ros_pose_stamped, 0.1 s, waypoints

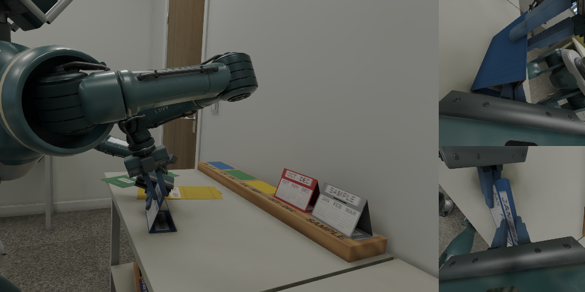R 343 -136 82, 29 -20 -94, 75 -55 35, 18. L 356 -89 31, -65 -58 -50, -76 55 35, 1. Base. Camera -198 -722 340, 80 58 -15, 60 -80 7
right_pose: {position: {x: 0.3430, y: -0.1356, z: 0.0821}, orientation: {x: 0.877, y: 0.445, z: 0.085, w: 0.158}}
right_gripper: {position: 0.0178}
left_pose: {position: {x: 0.3556, y: -0.0888, z: 0.0308}, orientation: {x: 0.467, y: -0.729, z: 0.079, w: 0.494}}
left_gripper: {position: 0.0007}
base: {forward: 0.0000, left: 0.0000, turn_left: 0.000}

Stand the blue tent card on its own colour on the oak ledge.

right_pose: {position: {x: 0.3430, y: -0.1356, z: 0.0821}, orientation: {x: 0.878, y: 0.446, z: 0.080, w: 0.157}}
right_gripper: {position: 0.0214}
left_pose: {position: {x: 0.3568, y: -0.0894, z: 0.0306}, orientation: {x: 0.468, y: -0.726, z: 0.080, w: 0.498}}
left_gripper: {position: 0.0000}
base: {forward: 0.0003, left: 0.0007, turn_left: 0.000}
